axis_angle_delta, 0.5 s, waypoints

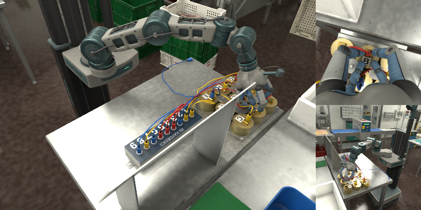R 770 270 77, 41 11 -90, -44 -85 -30, 30, tips 0 -26 157, 25 0 157, 0 23 157, -27 0 158. Base. Camera 1009 -427 717, -53 46 -71, 66 75 -1

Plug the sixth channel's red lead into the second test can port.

position: -0.1 0.0 1.3; gripper: 3.5; thumb: 0.0 -0.1 0.1; index: -0.1 0.0 0.0; middle: 0.0 0.3 0.1; ring: -0.1 0.0 0.1
base: 0.0 0.0 0.0
